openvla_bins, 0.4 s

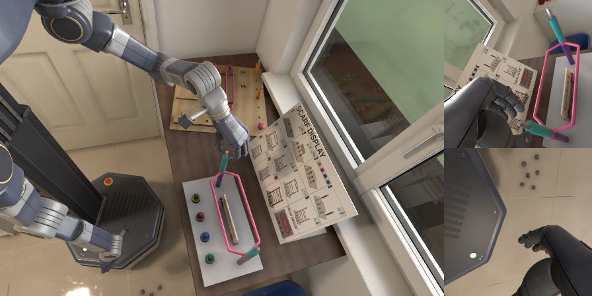R -519 448 1059, -86 9 50, 37 79 49, 96, tips 15 -12 123, 21 106 124, 4 106 125, -13 107 122, -28 104 102. L 15 14 746, -11 51 85, -82 -54 21, 30, tips 15 -24 124, 22 -69 125, 4 -69 125, -12 -69 122, -27 -71 109. Base. Camera 1656, 12 -51 -85

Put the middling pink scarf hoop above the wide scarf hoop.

128 128 128 128 128 128 255 128 128 128 128 128 128 128 128 128 128 128 128 128 128 128 130 118 111 128 128 128 79 128 128 128 128 128 128 128 128 128 128 128 128 128 128 128 128 128 128
